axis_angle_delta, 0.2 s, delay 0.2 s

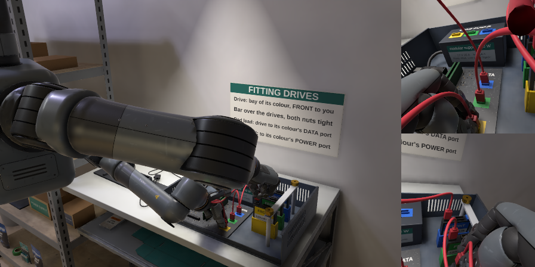R 606 -169 142, 11 32 -94, 96 -29 2, 0, tips 14 40 122, 24 55 126, 6 46 121, -13 42 57. L 526 -103 36, 32 -19 -93, -57 -82 -2, 0, tips 16 -40 122, 24 -56 126, 6 -43 121, -14 -42 56. Base. Camera 9 -790 636, 51 79 -34, 83 -55 -3

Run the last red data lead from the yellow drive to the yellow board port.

right position: 0.2 0.0 0.1; rotation: -0.39 0.92 0.09 0.1; thumb: 0.8 3.9 -2.4; index: -0.2 -3.0 -1.5; middle: 0.0 -1.2 -0.8; ring: 0.0 0.0 0.0
left position: -0.3 0.2 -1.6; rotation: -0.10 0.89 0.45 1.1; thumb: 0.7 -3.9 -2.3; index: -0.2 3.0 -1.4; middle: 0.0 1.2 -0.8; ring: 0.0 0.0 0.0
base: 0.0 0.0 0.0
